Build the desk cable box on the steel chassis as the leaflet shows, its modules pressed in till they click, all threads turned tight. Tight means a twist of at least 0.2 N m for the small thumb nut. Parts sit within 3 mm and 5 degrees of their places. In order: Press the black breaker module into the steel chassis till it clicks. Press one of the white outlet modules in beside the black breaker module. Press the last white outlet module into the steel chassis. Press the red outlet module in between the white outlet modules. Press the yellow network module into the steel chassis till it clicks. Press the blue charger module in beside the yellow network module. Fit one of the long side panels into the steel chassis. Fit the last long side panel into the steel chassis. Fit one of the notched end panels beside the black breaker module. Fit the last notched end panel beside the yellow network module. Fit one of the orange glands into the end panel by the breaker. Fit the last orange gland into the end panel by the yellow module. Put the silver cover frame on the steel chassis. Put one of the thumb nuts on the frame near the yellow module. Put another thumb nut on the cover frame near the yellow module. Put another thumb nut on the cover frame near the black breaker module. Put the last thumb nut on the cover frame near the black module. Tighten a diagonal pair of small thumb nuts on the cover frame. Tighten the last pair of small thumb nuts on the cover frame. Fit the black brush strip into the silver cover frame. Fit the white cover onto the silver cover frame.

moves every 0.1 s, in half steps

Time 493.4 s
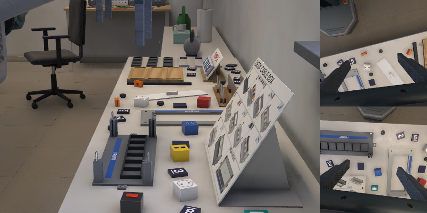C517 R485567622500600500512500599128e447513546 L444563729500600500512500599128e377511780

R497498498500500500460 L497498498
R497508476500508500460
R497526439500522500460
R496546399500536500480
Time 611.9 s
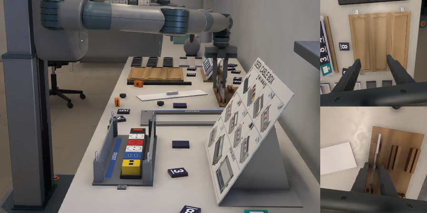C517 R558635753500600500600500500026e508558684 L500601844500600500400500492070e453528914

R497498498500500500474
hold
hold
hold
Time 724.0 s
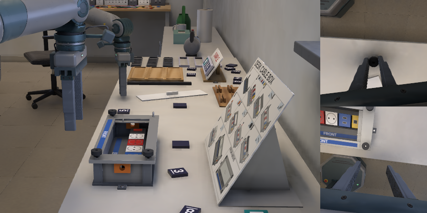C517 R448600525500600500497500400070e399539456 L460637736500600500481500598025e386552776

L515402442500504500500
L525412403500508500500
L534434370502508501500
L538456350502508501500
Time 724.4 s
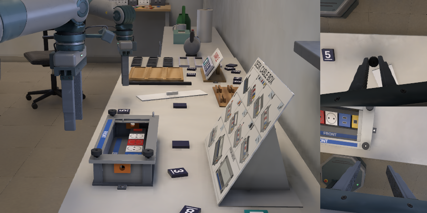C517 R448600525500600500497500400070e399539456 L464624721500600500484500599025e394546773

L542466341500508500500e631458437
L541472340498508499500e632458425
L539472339497508500500
L541472340497508500500
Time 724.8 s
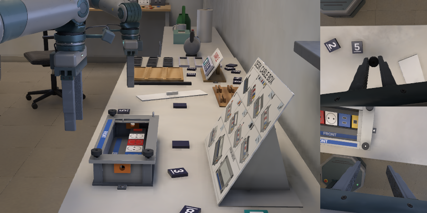C517 R448600525500600500497500400070e399539456 L470620696500600501489499599025e415540762

L542472338
L542472338498508499500e621470390
L542472338498508499500e614470382
L542470338498508499500e607466370
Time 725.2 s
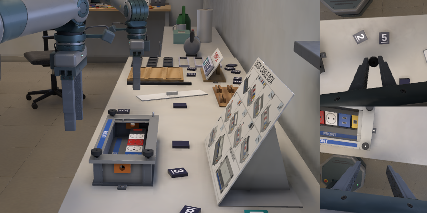C517 R448600525500600500497500400070e399539456 L477616674499600500492499600025e434535746

L542472338498508499500
L542472338498508499500
L541472340498508499500
L541472340498508499500e574484351
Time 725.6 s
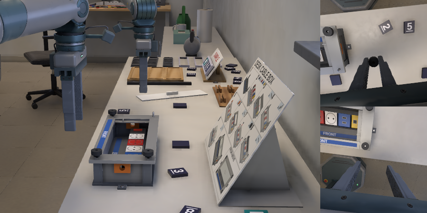C517 R448601525500600500497500400070e399539456 L484612645499600501497499600025e449531724

L541476343498506499500
L538492350498506499500
L533514368498506499500
L522536407
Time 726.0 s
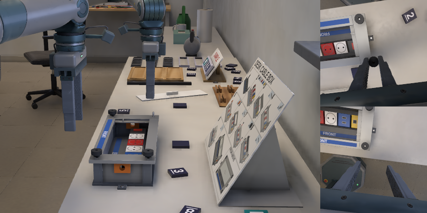C517 R448601525500600500497500400070e399539456 L490611621499600501500499600025e459530701

L513546448498504499500
L505540479
L501528496
L500514500
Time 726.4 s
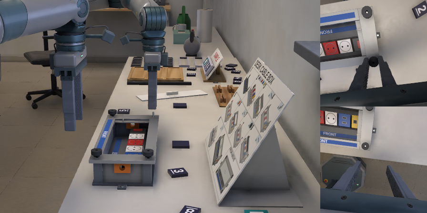C517 R448600525500600500497500400070e399539456 L492617617499600500502500600025e461534695

R497498500
hold
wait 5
L498498503
L497498505
